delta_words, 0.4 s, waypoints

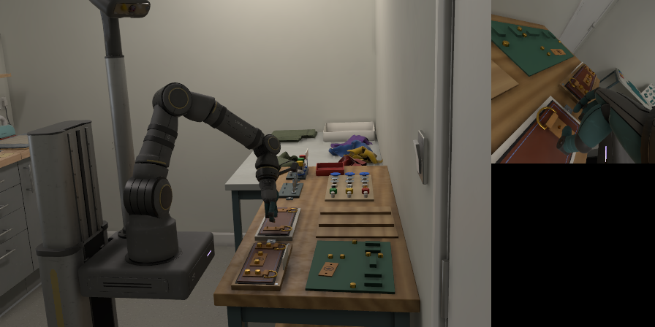R 50 499 1496, 8 100 -1, -19 1 -98, 18, tips 14 18 91, 14 61 92, 5 37 62. Base. Camera 546, -1 22 98, 100 6 0

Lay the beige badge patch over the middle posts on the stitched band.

R right 16 up 39 near 41 tipnear 1 ccw 12 open 4t500498500i500503500m500500500 B500500500
